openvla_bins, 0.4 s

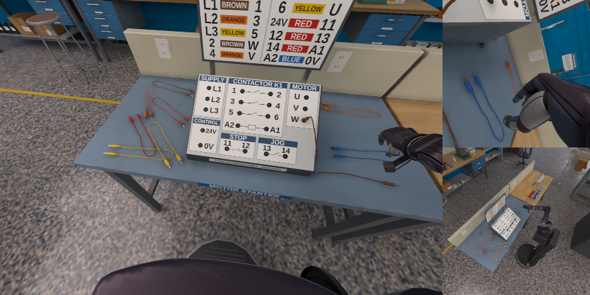R 514 2 515, 46 39 80, -6 -88 47, 15, tips 12 20 104, 13 58 105, 5 37 62, -8 34 55, -18 32 50. Base. Head 6 55. Camera 585, 0 -58 -82

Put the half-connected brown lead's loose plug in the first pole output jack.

177 172 149 111 180 136 47 128 128 128 128 128 128 128 128 128 128 128 128 128 128 128 128 128 128 128 128
